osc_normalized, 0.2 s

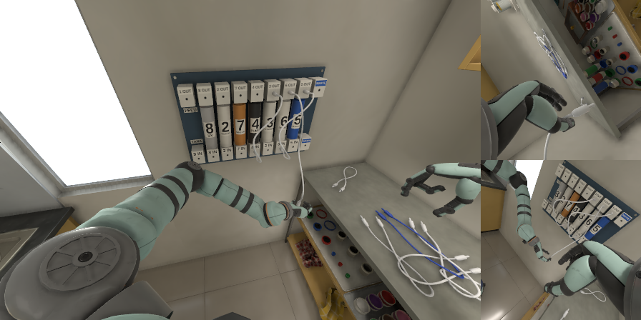R 470 -154 1243, -16 14 -98, 51 86 4, 27, tips 12 12 105, 13 67 106, 5 37 62. L 580 76 974, 92 15 -36, -14 99 5, 25, tips 12 -20 105, 18 -58 105, 3 -58 105. Base. Head 32 34. Camera 83 46 1512, 69 44 -58, 53 -85 -2

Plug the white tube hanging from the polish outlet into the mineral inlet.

[0.000, 0.000, 0.000, 0.000, 0.000, 0.000, 0.33, 0.000, 0.000, 0.000, 0.000, 0.000, 0.000, 0.000, 0.000, 0.000, 0.012, 0.003, -0.004, 0.000, 0.000, 0.000, 0.38, 0.000, 0.000, 0.000, 0.000, 0.000, 0.000, 0.000, 0.000, 0.000, 0.000, 0.000, 0.000, 0.000, 0.000]
